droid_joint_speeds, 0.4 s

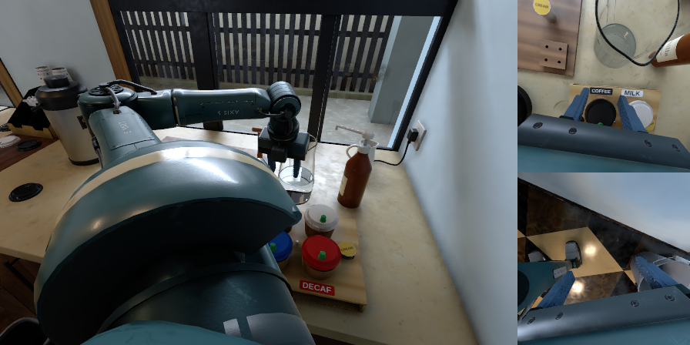R joints 3 37 -87 50 -160 14 -113, 91 -359 488, 0 -1 -100, 2 -100 1, 110. L joints 89 110 -91 117 -103 80 58, 301 548 1042, 18 19 -97, 76 -65 1, 52. Torso joints 475. Base. Head 70 36. Camera 59 82 1418, 28 76 -59, 94 -34 0

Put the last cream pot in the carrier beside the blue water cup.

[0.00, 0.00, 0.00, 0.00, 0.00, 0.00, 0.00, 0.00, -0.02, 0.09, -0.09, -0.70, 0.11, -0.23, -0.58, 0.53, 0.001, 0.000, 0.000, 0.000, 0.00, 0.00]
